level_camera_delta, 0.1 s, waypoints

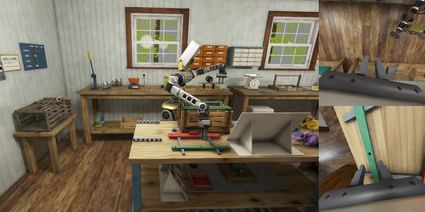R 299 518 1015, 1 93 -37, -3 37 93, 40. L 715 311 2000, 0 100 0, -99 0 15, 19. Base. Camera 1403, 0 28 96, 100 -1 0

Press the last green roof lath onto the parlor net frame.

R501541483499499500500 L500500500500500500500 B500500500
